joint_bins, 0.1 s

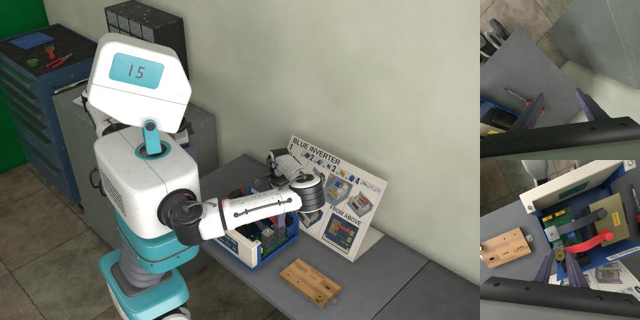R joints 99 25 -110 98 -84 73 -89, 450 -90 115, 0 0 -100, 35 94 0, 31. L joints 96 88 -96 141 -109 84 -151, 358 354 178, 32 12 -94, 39 89 24, 80. Torso joints 377. Base. Camera -339 -1123 1285, 43 69 -58, 84 -55 -4

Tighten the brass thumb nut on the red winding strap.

126 128 130 127 127 130 83 61 128 128 128 128 128 128 128 160 128 128 128 128
